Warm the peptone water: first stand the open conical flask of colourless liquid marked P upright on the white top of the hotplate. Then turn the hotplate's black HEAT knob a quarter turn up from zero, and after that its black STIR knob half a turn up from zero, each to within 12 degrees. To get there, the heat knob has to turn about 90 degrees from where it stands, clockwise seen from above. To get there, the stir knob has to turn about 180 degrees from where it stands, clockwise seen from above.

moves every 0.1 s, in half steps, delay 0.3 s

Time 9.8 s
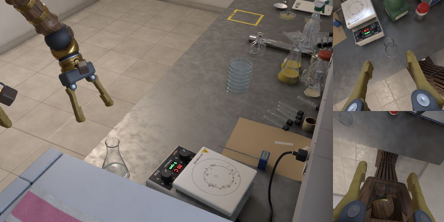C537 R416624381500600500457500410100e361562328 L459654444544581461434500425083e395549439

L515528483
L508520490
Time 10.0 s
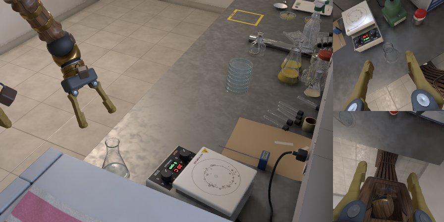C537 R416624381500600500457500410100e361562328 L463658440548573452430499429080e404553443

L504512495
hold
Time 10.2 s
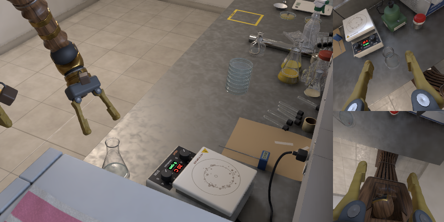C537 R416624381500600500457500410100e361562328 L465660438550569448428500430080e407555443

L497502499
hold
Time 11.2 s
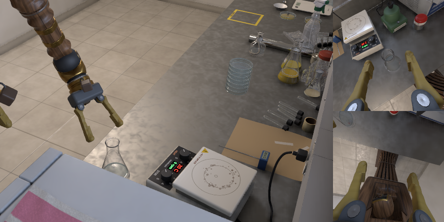C537 R416624381500600500457500410100e361562328 L466663436551568447428500431080e410558443

hold
hold
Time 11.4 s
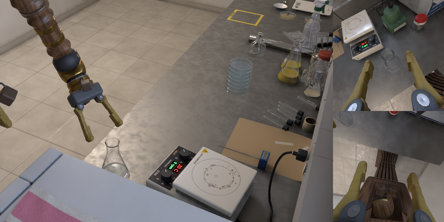C537 R416624381500600500457500410100e361562328 L466663436551568448428500431080e410557443

L505518494500502500491
L516536484499502498480
L525552476
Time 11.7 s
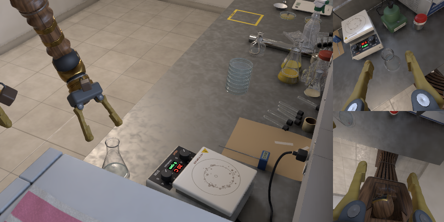C537 R416624381500600500457500410100e361562328 L466663436551568447428500431080e410557443

L526554475500500500490
L521546478
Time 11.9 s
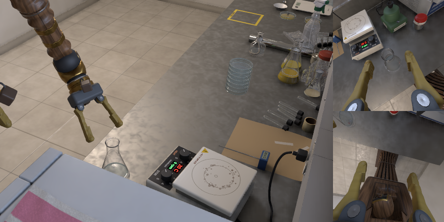C537 R416624381500600500457500410100e361562328 L466665435550568447428500431073e411558443

L513536484
L506520491
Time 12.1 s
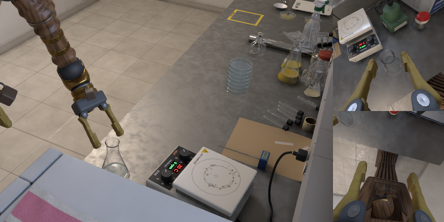C537 R417624381500600500457500410100e361562328 L470671433550568447427500431055e416564441

hold
hold
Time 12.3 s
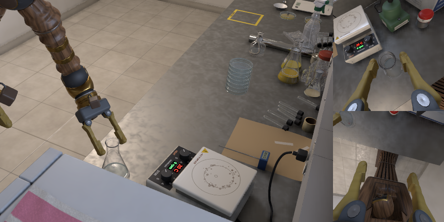C537 R416624381500600500457500410100e361562328 L471674431550568447428500431055e418566440

L497500502500500500460
L497500502500500500460
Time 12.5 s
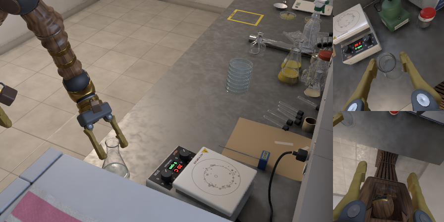C537 R416624381500600500457500410100e361562328 L472676430550568447428500431055e419568439

L497500502500500500460
L497498502500500500462
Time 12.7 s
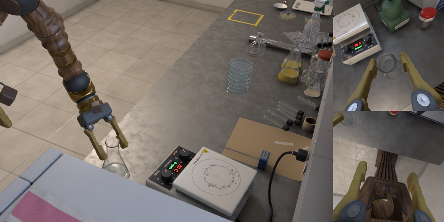C537 R416624381500600500457500410100e361562328 L472676430550568447428500431053e419568439

hold
hold
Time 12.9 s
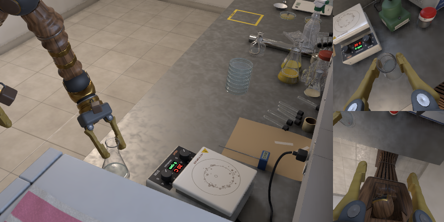C537 R416624381500600500457500410100e361562328 L472676430550568447428500431033e420568439

hold
hold
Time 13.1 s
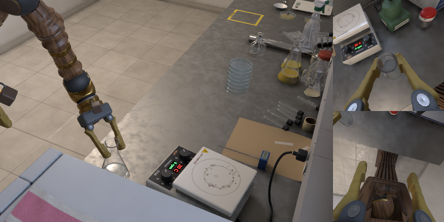C537 R416624381500600500457500410100e361562328 L472676430550568447428500431033e420568439

L497478502
L497454502
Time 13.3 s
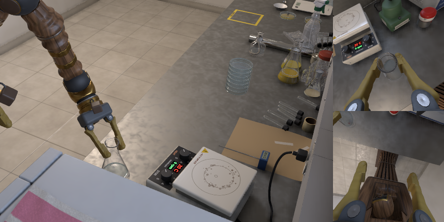C537 R416624381500600500457500410100e361562328 L472676430550568447428500431033e420568439

L503422501499496498500
L512398499499490498500
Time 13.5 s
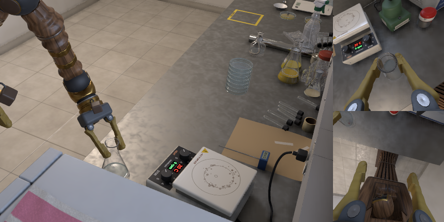C537 R416624381500600500457500410100e361562328 L472676430550568447428500431033e420568439

L530386494499482498500
L548388492500476500500
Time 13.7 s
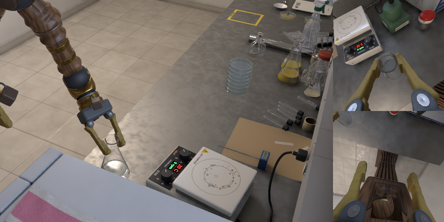C537 R416624381500600500457500410100e361562328 L473669430551568447428500430033e415563440

L571400488500474500500
L588416483499474498500
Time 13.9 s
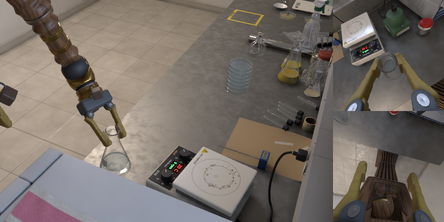C537 R416624381500600500457500410100e361562328 L475660430553568450432500427033e408557440

L605438479499472498500
L613458478499472498500
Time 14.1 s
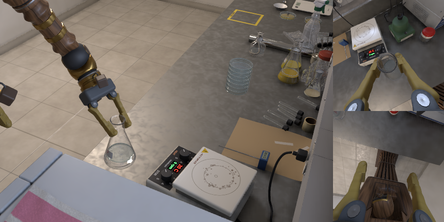C537 R416624381500600500457500410100e361562328 L479653429556569453436499423033e404554439

L617476476500472500500e566562465
L618488478499472498500e576578458
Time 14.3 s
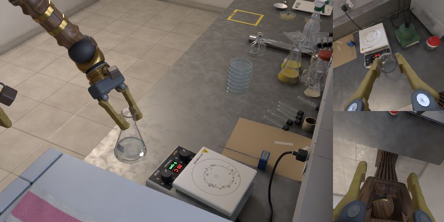C537 R416624381500600500457500410100e361562328 L487646427559569458442499418033e401552438

L618496478499472498500e581592449
L619500479499472498500e585610444
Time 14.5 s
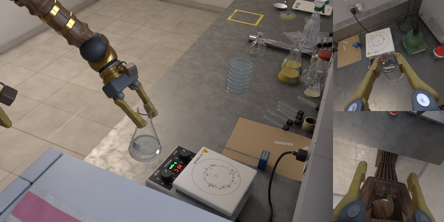C537 R416624381500600500457500410100e361562328 L501642425563569464451499413033e404555436

L619500479499470498500
L618502478501472497500
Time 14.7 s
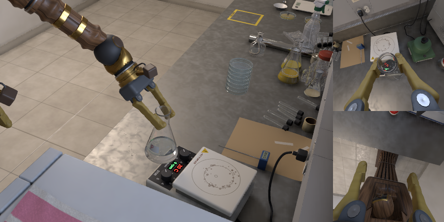C537 R416624381500600500457500410100e361562328 L512641422566569469459499409033e409560433

L610504476501474497500
L595512479502476499500
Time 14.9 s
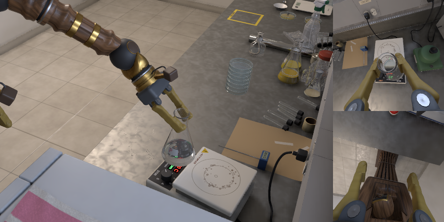C537 R416624381500600500457500410100e361562328 L523641421568569475467499406033e414567428

L565526485500480500500
L533534492500484500500
